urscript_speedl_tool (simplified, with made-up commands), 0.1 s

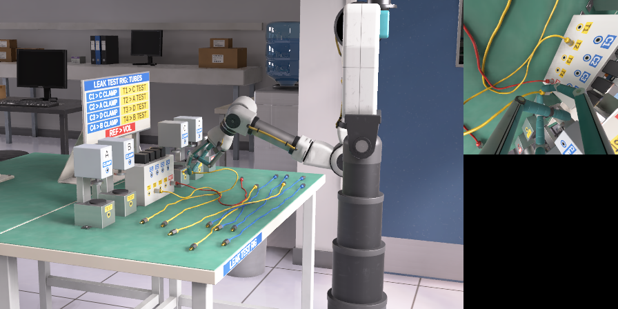R -128 484 2272, -56 75 35, -65 -66 38, 37, tips 0 53 154, 10 3 198, -10 4 198. Base. Camera 562, 0 18 98, 100 0 0

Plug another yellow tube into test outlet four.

speedl(in_tool([0.070, -0.039, 0.121, -0.02, 0.17, -0.28]), a=5)
rq_move(223)
set_thumb([0.000, 0.000, 0.000])
set_index([0.000, 0.000, 0.000])
set_middle([0.000, 0.000, 0.000])
set_base([0.000, 0.000, 0.00])
